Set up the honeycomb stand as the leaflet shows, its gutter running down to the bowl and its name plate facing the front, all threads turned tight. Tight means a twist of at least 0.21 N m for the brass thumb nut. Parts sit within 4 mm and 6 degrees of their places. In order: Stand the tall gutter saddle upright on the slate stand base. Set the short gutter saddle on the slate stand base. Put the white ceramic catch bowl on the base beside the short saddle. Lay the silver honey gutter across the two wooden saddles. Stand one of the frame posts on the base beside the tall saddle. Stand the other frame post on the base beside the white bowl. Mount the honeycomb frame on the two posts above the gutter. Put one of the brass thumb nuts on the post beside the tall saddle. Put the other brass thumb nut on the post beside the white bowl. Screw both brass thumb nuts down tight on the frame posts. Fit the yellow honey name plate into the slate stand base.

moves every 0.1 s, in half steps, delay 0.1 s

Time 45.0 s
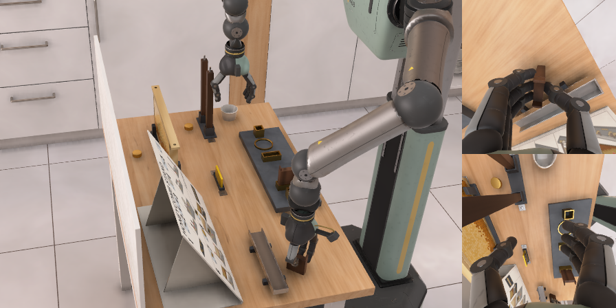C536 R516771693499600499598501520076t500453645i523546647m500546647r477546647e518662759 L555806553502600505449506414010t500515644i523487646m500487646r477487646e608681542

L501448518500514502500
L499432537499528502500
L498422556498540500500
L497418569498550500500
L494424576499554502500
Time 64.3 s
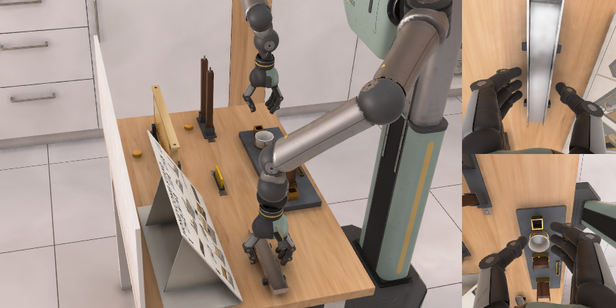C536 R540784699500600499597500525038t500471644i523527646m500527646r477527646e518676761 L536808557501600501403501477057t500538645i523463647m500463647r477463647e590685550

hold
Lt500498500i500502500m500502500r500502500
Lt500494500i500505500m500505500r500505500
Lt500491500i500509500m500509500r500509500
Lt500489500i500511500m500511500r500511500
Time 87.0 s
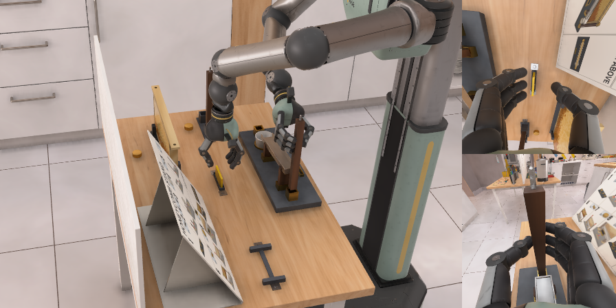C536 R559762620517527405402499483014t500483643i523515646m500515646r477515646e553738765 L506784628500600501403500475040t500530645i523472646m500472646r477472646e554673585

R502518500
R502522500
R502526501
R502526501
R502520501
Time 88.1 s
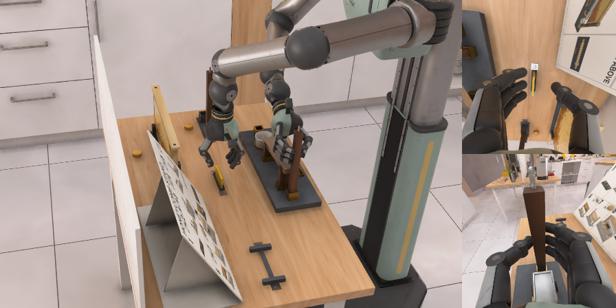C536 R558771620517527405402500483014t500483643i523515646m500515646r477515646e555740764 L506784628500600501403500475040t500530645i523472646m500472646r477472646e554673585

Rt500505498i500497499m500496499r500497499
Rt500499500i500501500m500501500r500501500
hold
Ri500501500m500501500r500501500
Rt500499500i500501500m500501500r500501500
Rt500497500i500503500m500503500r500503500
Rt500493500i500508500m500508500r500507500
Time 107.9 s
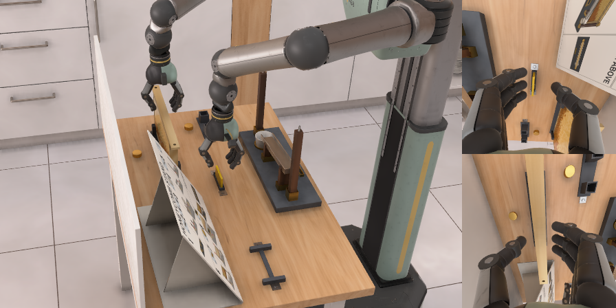C536 R463772677503600500597497526043t500469645i523529646m500529646r477530647e517675720 L506784628500600501403500475040t500530645i523472646m500472646r477472646e554672585

R508522500
R509530502
R509532502
R506530500
R506528500
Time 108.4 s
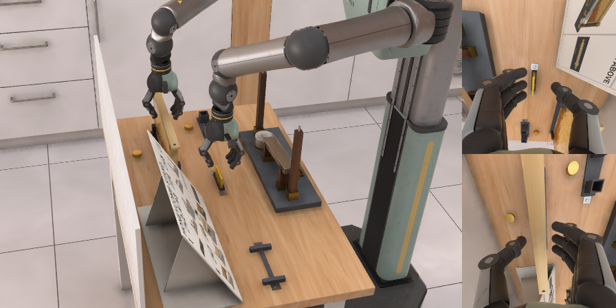C536 R464779677503600500597497526043t500469645i523529646m500529646r477530647e518679719 L506784628500600501403500475040t500530645i523472646m500472646r477472646e554672585

R504518501
R505510503
hold
hold
Rt500502500i500499500m500499500r500498500
Rt500505500i500495500m500495500r500494500
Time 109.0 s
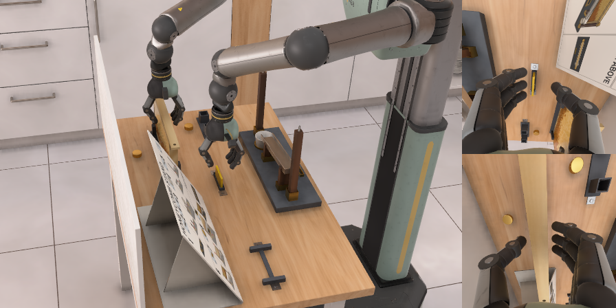C536 R464784677503600500597497526043t500469645i523529646m500529646r477530647e519683716 L506784628500600501403500475040t500530645i523472646m500472646r477472646e554672585

Rt500509500i500492500m500492500r500491500
Rt500511500i500489500m500490500r500489500
Rt500511500i500488500m500489500r500489500
Rt500505500i500495500m500496500r500494500
Rt500505500i500501500m500495500r500499499
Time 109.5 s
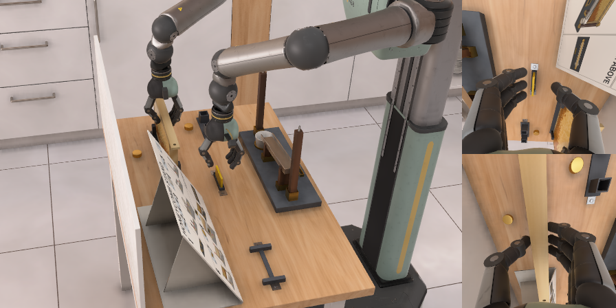C536 R464783677503600500597497526023t500479645i523519647m500520646r477519647e519683716 L506784628500600501403500475040t500530645i523472646m500472646r477472646e554672585

Rt500506498i500497499m500498499r500496498
Rt500515494i500491497m500493498r500491497
Rt500523489i500486495m500488495r500485495
Rt500523488i500486495m500487495
Rt500523489i500486495r500485495
Rt500523489
Rt500524488i500486495m500487495
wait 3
R505494503
hold
hold
R505480503 L508498482
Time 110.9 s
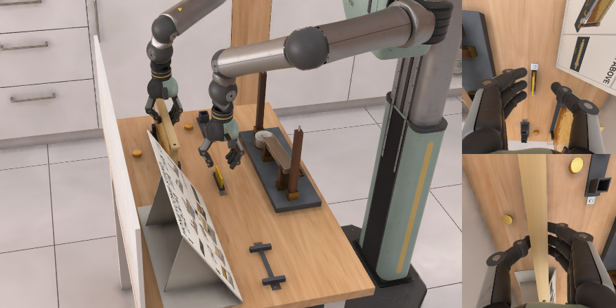C536 R464784677504600500597497526017t500482645i523517646m500517646r477517647e519683716 L506784628500600501403500475040t500530645i523472646m500472646r477472646e554672585

R505464505 L514498459
R505446503 L520498439
R508430498 L525498426
R519428495 L526498417
R534438489e493454522 L527500419
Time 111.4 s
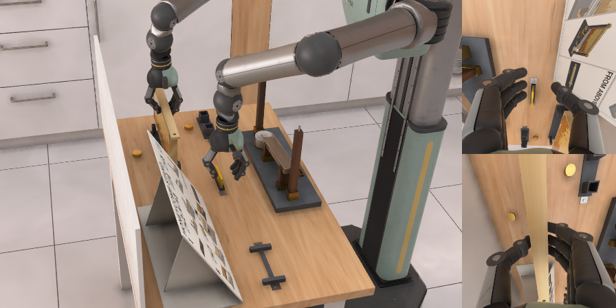C536 R464775677503600500597497526017t500482645i523517646m500517646r477517647e517677721 L509784615500600501403500475040t500530645i523472646m500472646r477472646e560671576

R562452484t500523489e494456533 L524500417
R580456475e496454532 L524498422
R592460473500500498500e500460523 L520498439
R590460471e501470512 L514498459
R590462471e503464505 L509500479
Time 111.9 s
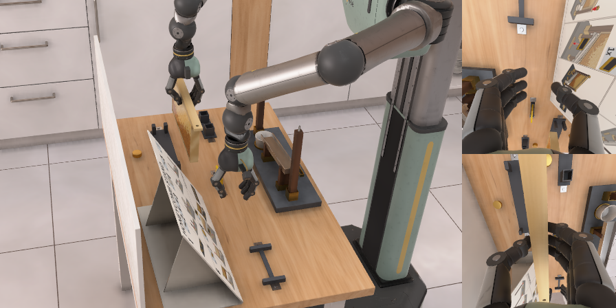C536 R483762671503600500597497526017t500482645i523517646m500517646r477517647e516664732 L515784593500600501403500475040t500530645i523472646m500472646r477472646e570669563

R588460472e505462495
R590460471e504472493
R588460472e507464486
R588460472e509460479
R588460472e507474480
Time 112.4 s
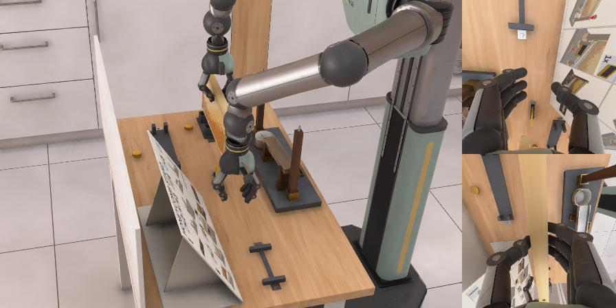C536 R507753663503600500597497526017t500482645i523517646m500517646r477517647e517655732 L515784591500600501403500475040t500530645i523472646m500472646r477472646e571669562

R588460472e510470475
R582464475e514460467
R578470482e512472472
R576476489e506488482
R572484500e503496489
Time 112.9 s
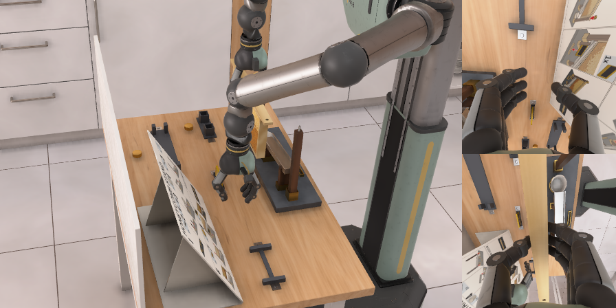C536 R530746657503600500597497526017t500482645i523517647m500517646r477517647e520646726 L515784591500600501403500475040t500530645i523472646m500472646r477472646e571670562

R570490509e502498493
R567494514e501498496
R562498517t500522490m500488496e500502494 L502496501
R549498514e499504496
R532496511e501504496
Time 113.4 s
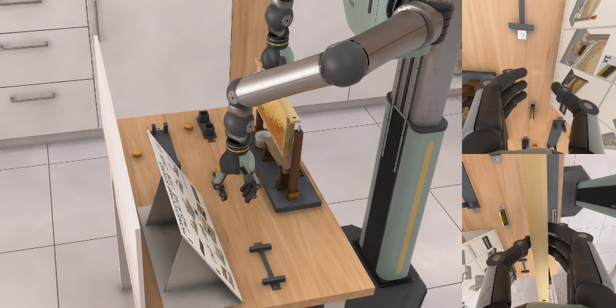C536 R547746659503600500597497526017t500482645i523517647m500517646r477517647e520646724 L515784591500600501403500475040t500530645i523472646m500472646r477472646e571669562

R516494506
hold
hold
hold
R503492503
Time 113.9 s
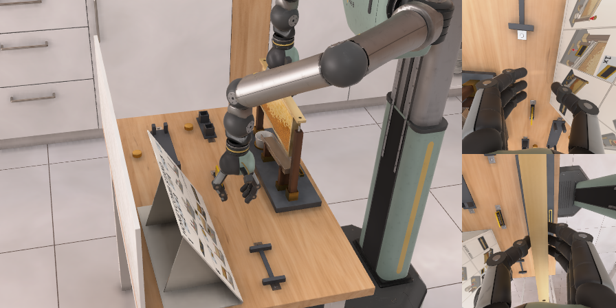C536 R550746660504600500597496526017t500482645i523517647m500517646r477517647e520647723 L515784591500600501403500475040t500530645i523472646m500472646r477472646e571670562

Rt500521491i500487496r500486495
L503496503
R500494502m500489496
Ri500488495r500487495
Rt500520491m500490496
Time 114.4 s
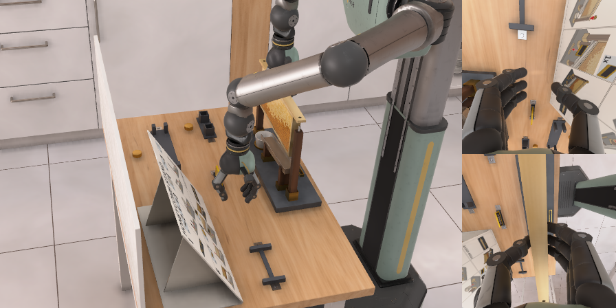C536 R550746660504600500597496526018t500482645i523517647m500517646r477517647e520647723 L515784591500600501403500475040t500530645i523472646m500472646r477472646e571669562

Rr500488495
hold
R503494503t500519491i500489496
R502496501500498500500
R502498500t500520491
R499500496
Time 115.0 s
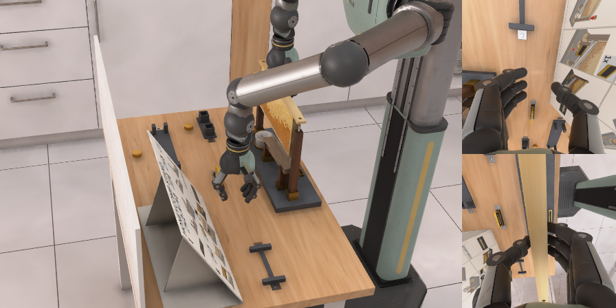C536 R550747660504600500596496527018t500482645i523517647m500517646r477517647e520647723 L515784591500600501403500475040t500530645i523472646m500472646r477472646e571669562

R499504496
R502508500
R502512501
R502516501
R503514503e499508496
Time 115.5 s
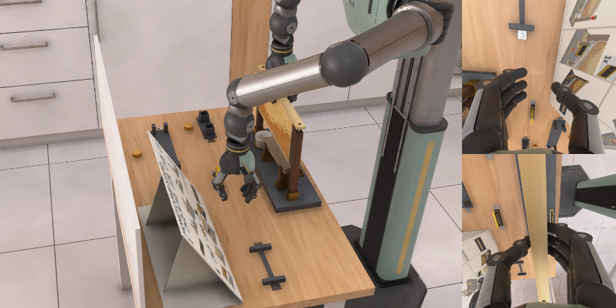C536 R550751659504600500596496527018t500482645i523517647m500517646r477517647e519650721 L515784591500600501403500475040t500530645i523472646m500472646r477472646e571669562

R503508503e500504498
R502500501e500500500
hold
R501494504
hold
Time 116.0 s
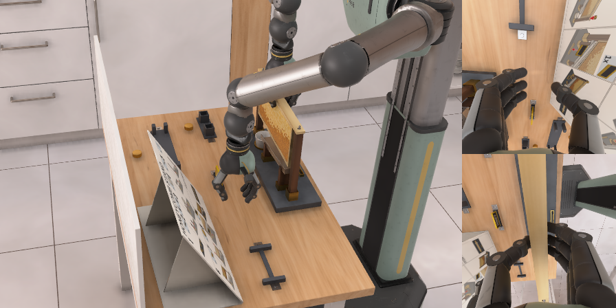C536 R550754659504600500596496527018t500482645i523517647m500517646r477517647e519651720 L515784591500600501403500475040t500530645i523472646m500472646r477472646e571670562

L501498504
R503500503t500510496i500494498m500495498r500494498
Rt500499500i500499500m500499500r500499500
Ri500501500m500501500r500501500
hold
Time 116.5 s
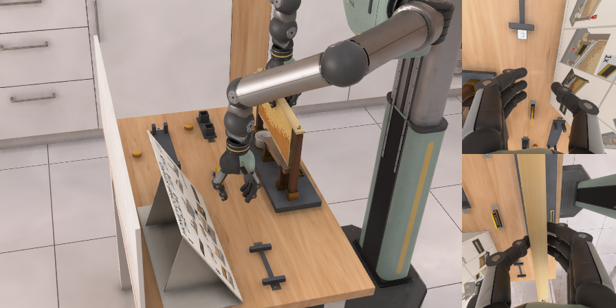C536 R550754659504600500596496527020t500480645i523517647m500517646r477517647e519652720 L515784591500600501403500475040t500530645i523472646m500472646r477472646e571670562

R500500502t500500499i500501500m500501500r500501500
Ri500501500m500502500r500501500
Rt500496500i500505500m500505500r500506500
Rt500491500i500509499m500508500r500510499
Rr500508499
Rt500495500i500505500
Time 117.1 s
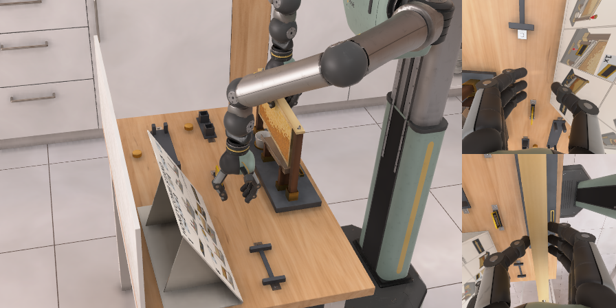C536 R550754659504600500596496527029t500476645i523523647m500523647r477523647e519652720 L515784591500600501403500475040t500530645i523472646m500472646r477472646e571670562

Rr500501500
hold
hold
Ri500499500
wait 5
R500498502
hold
hold
hold
R501472504 L489496548
R499444504t500499500i500501500m500501500r500501500 L479496588e453504549
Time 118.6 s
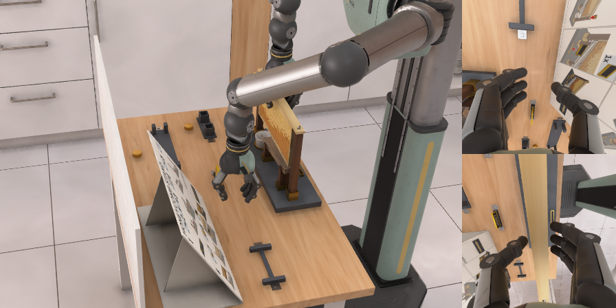C536 R550754659504600500596496527038t500471645i523527647m500527647r477527646e519652720 L515784591500600501403500475040t500530645i523472646m500472646r477472646e571670562

R499426504 L487496569
R501426506500498500500e516440515 L496496526
R502450501e515452509
hold
R502498500
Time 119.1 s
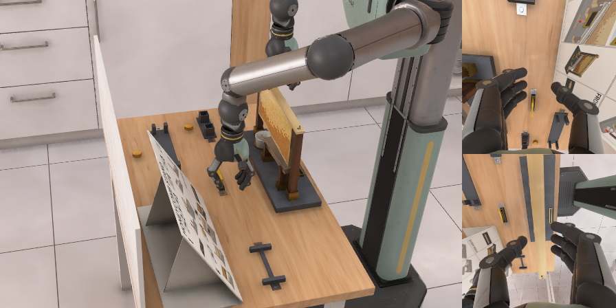C536 R549739659503600499596497528039t500471645i523528647m500528647r477528646e522639724 L512784604500600501403500475040t500530645i523472646m500472646r477472646e565670569

hold
hold
R503498503
hold
hold
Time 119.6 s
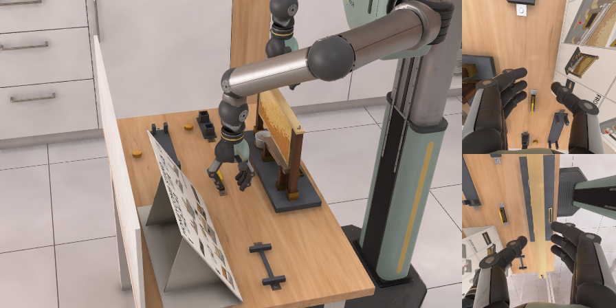C536 R549738659504600500596496528039t500471645i523528647m500528647r477528646e522639724 L512784603500600501403500475040t500530645i523472646m500472646r477472646e565670569

hold
L500498502
hold
hold
B501500496
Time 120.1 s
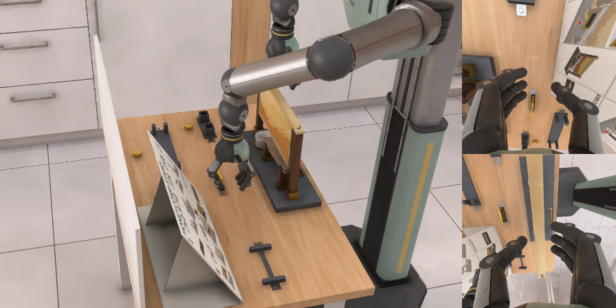C536 R549738659504600500596496528039t500471645i523528647m500528647r477528646e522639724 L512784603500600501403500475040t500530645i523472646m500472646r477472646e565670569

B504500486
B509501473
B514501459
B518501447
B521501438
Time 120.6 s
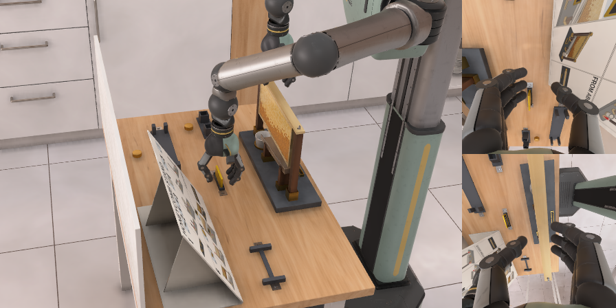C536 R544738664503600500598497520039t500471645i523528647m500528647r477528646e522639731 L503784612500600502401500483040t500530645i523472646m500472646r477472646e552670574

B522501432
B523500428
B523500429
B522501432
B520501438
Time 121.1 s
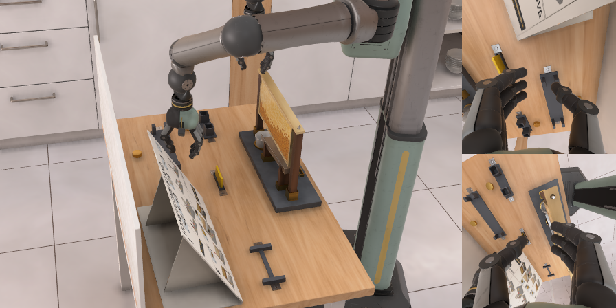C536 R529738686504600499600496494039t500471645i523528647m500528647r477528646e526639756 L476784645500600501400500509040t500530645i523472646m500472646r477472646e514670596

B516501449
L504498499 B513500460
B508500474
B504500488
hold
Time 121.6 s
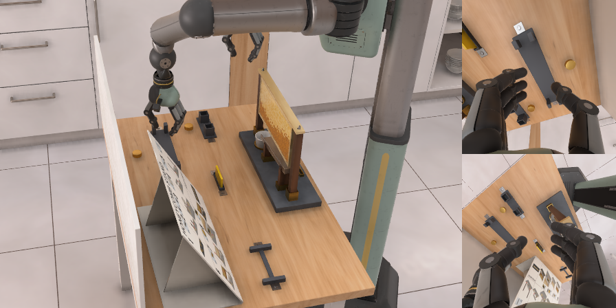C536 R523738702503600498597496477039t500471645i523528647m500528647r477528646e532639772 L463784672501600501403500526040t500530645i523472646m500472646r477472646e492670616

hold
hold
hold
hold
hold
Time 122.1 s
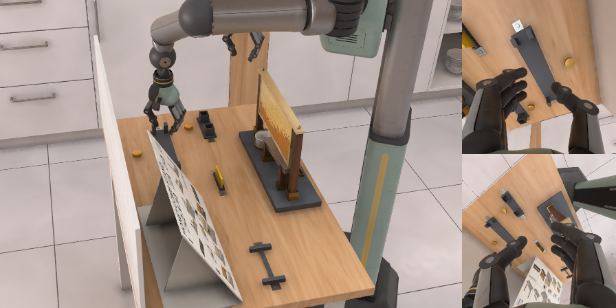C536 R523738703503600498597497476039t500471645i523528647m500528647r477528646e532639772 L463784673500600501404500527040t500530645i523472646m500472646r477472646e492670617

hold
hold
L492508500500486500500
L478520502500472500500
L464532505500460500500
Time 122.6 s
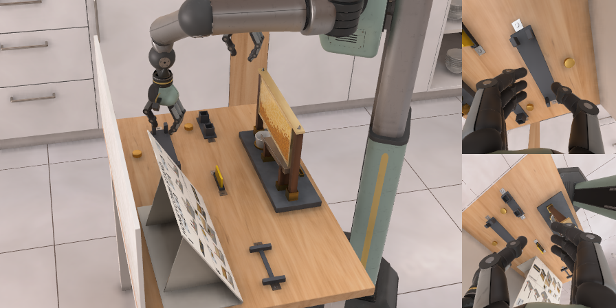C536 R523738703503600498597496476039t500471645i523528647m500528647r477528646e532639772 L463784673500600501403500526040t500530645i523472646m500472646r477472646e491671618

L456540505498448500500
L452542504498444500500
L453542504500444502500
L453542504500444502500
L455540503500446502500
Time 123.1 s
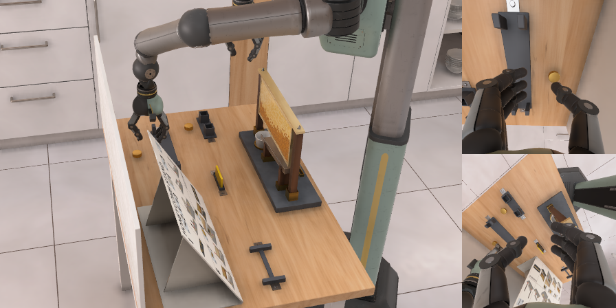C536 R523738703503600498597496476039t500471645i523528647m500528647r477528646e532639772 L451795674501600501402501481040t500530645i523472646m500472646r477472646e491683626

L466530503500458502500
L476520502499470502500
L490510502
L500500502500496502500
hold
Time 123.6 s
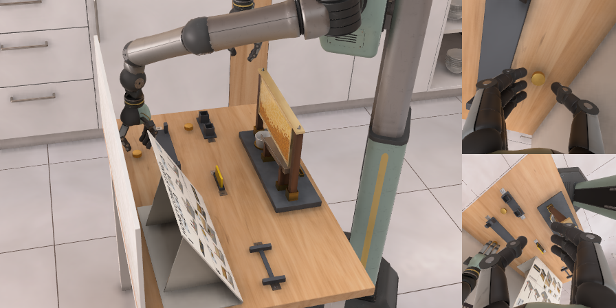C536 R523738703503600498597496476039t500471645i523528647m500528647r477528646e532639772 L441804675501600501417501444040t500530645i523472646m500472646r477472646e493692637

hold
hold
L502498500
L502508500
L503524497500502498500
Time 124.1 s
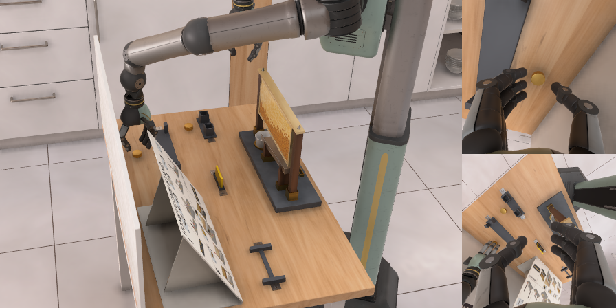C536 R523738703503600498597496476039t500471645i523528647m500528647r477528646e532639772 L441804675500600501417501444040t500530645i523472646m500472646r477472646e493692636

L503534497
L501536498
L504526499
L504510499
hold
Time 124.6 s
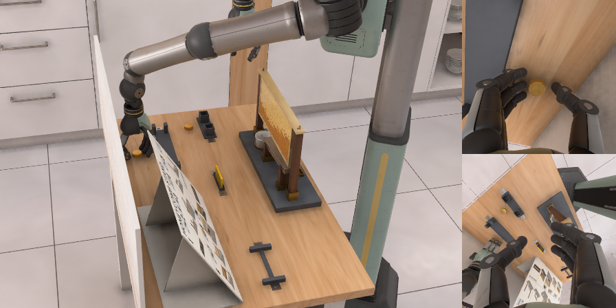C536 R523738703503600498597496476039t500471645i523528647m500528647r477528646e532639772 L441812674501600501417502444040t500530645i523472646m500472646r477472646e496699643

hold
Lt500496500i500503500m500503500r500503500
Lt500493500i500507500m500506500r500507500
Lt500489500i500509500m500509500r500510500
Lt500488500i500511500m500511500r500511500
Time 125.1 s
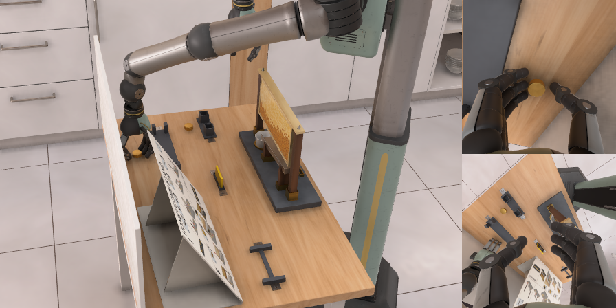C536 R523738703503600498597496476039t500471645i523528647m500528647r477528646e532639772 L441812674501600501417501444033t500526645i523476646m500476646r477476647e496699643

Lt500497499i500501500m500501500r500501500
L506500500t500492497i500502499m500503499r500502499
Lt500486494i500504498m500508497r500504498
Lt500482492i500507497m500510496r500507497
Lt500484494m500511497
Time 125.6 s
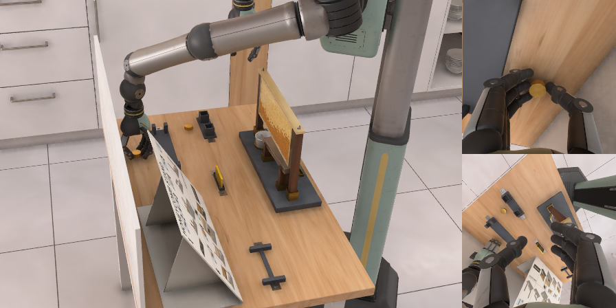C536 R523738703503600498597496476039t500471645i523528647m500528647r477528646e532639772 L441812674501600501417501444023t500519644i523484645m500478646r477483645e496699643

Lt500485494i500505499m500514496r500507498
Lm500515496
hold
hold
R489520505500510500500 L504474499
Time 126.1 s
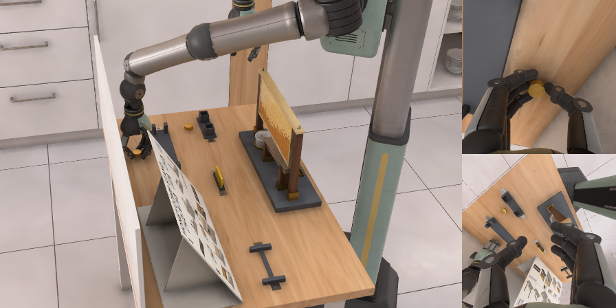C536 R523738703503600498597496476039t500471645i523528647m500528647r477528646e532639772 L441813674501600501417502444022t500517643i523490644m500478646r477484645e496699643

R475542508500524500500 L504454499
R461562510502534501500 L500462498i500501500m500517495r500508498
R452576512502542501500 L504486499
R446584514500546502500
R446584516500546502500
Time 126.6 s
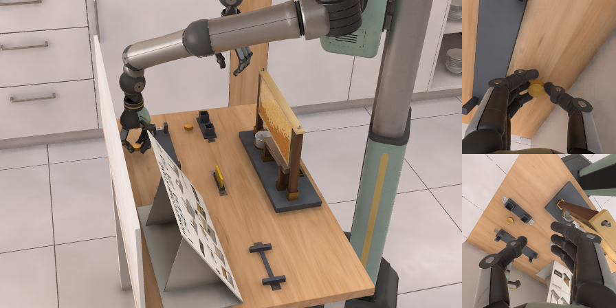C536 R513754705503600498586497449039t500471645i523528647m500528647r477528646e528649772 L441806674501600501417501444022t500517643i523491644m500477647r477484646e494694638

R448582515502546501500e486558485
R448582515503546503500
R448582513501546504500
R448582513500544502500
R446584516500546502500
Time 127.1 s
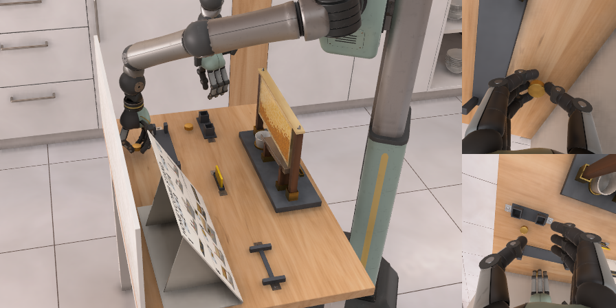C536 R497777708502600499556498417039t500471645i523528647m500528647r477528646e525666768 L441806674501600501417501444022t500517643i523491644m500477647r477484646e494695638

R448582515501546504500
R448584515501546504500
R450578513501544504500
R459562510501534504500
R473542507499524502500
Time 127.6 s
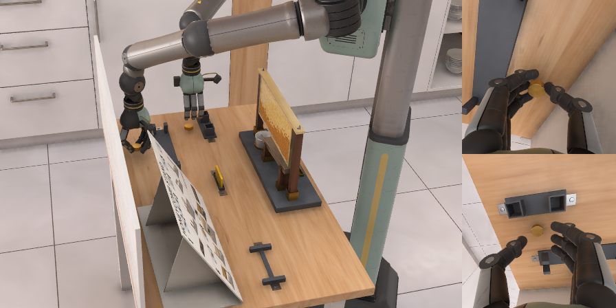C536 R482800712501600499516499401039t500471645i523528647m500528647r477528646e524686760 L441806674501600501417501444022t500517643i523491644m500477647r477484646e494695638

R488520503499512502500
Lt500487496m500517494r500508497
hold
hold
Lt500485495i500501500m500517495r500508497
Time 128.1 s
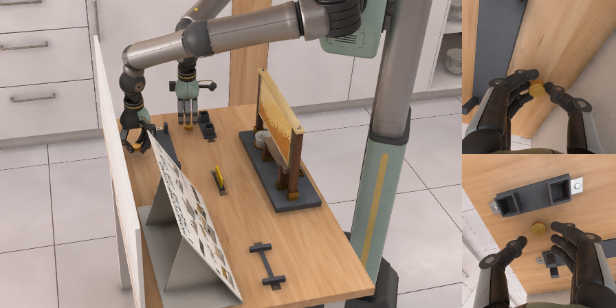C536 R479804712500600499509499400039t500471645i523528647m500528647r477528646e525691757 L441806674501600501417501444022t500518644i523491644m500478647r477485646e494694638

hold
L504498499
R502498501 L505498497
hold
hold
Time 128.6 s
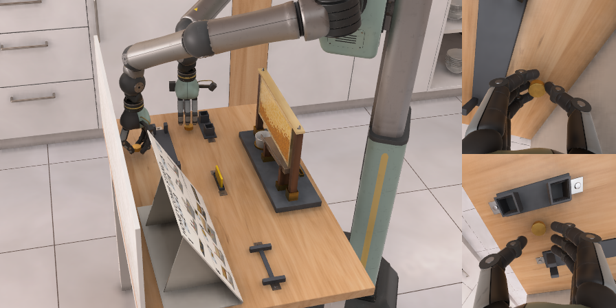C536 R479804712500600499509499400039t500471645i523528647m500528647r477528646e525691757 L441807674501600501417501444022t500518645i523492644m500478647r477485645e494695638

hold
R500516502e501510481
R501534504500502500500e501522471
R502538501
R502534501 L504498499
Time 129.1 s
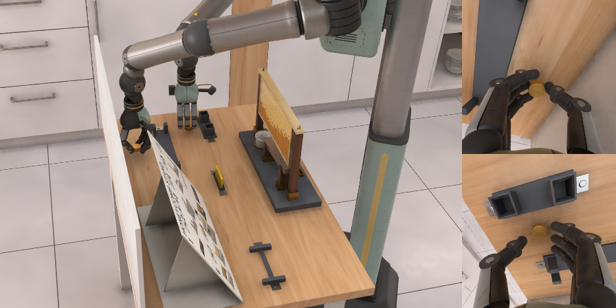C536 R479809712500600499508499400039t500471645i523528647m500528647r477528646e525693754 L441807674501600501417501444022t500518645i523492644m500478647r477485645e494694638

R500518500
hold
hold
Rt500502500i500498500m500498500r500499500
Rt500505500i500495500m500495500r500495500 Lm500518494
Rt500509500i500491500m500491500r500492500
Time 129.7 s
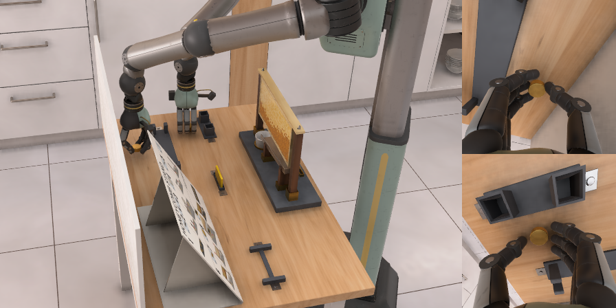C536 R479813712500600499508499400039t500471645i523527647m500527647r477528646e526696752 L441807674501600501417501444022t500518645i523492644m500478647r477485645e494694638

R504498501t500511500i500489500m500489500r500489500
Rt500506500i500496500m500496500r500496500
Rt500506498i500498499m500497499r500498499
Rt500512495i500496498m500494497r500497498
Rt500518492i500492497m500489496r500493497
